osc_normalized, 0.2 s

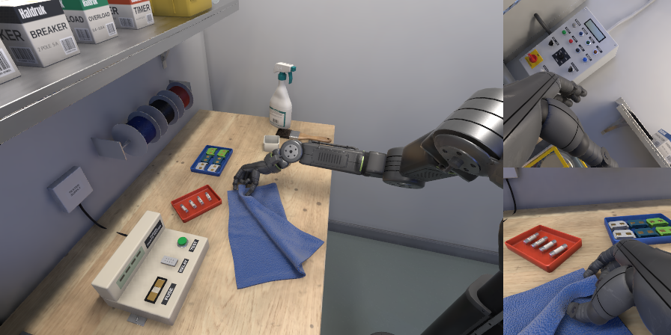R 249 -635 920, 63 25 -73, 38 -93 1, 23, tips 13 15 104, 13 64 105, 5 37 62, -8 34 55, -18 33 49. L 557 110 1306, 8 -98 17, -99 -9 -6, 81, tips 13 10 103, 18 -89 104, 3 -89 105, -11 -90 102, -24 -88 86. Camera 505 -96 1501, -37 -68 -63, -87 49 -2

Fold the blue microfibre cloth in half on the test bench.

[0.000, 0.000, 0.012, 0.000, 0.000, 0.000, 0.42, 0.000, 0.000, 0.000, 0.000, 0.000, 0.000, 0.000, 0.000, 0.000, 0.000, 0.000, 0.000, 0.000, 0.000, 0.000, 0.000, 0.000, 0.000, 0.000, 0.000, 0.000, -1.00, 0.000, 0.000, 0.000, 0.000, 0.000, 0.000, 0.000, 0.000, 0.000, 0.000, 0.000, 0.000, 0.000, 0.000, 0.000]
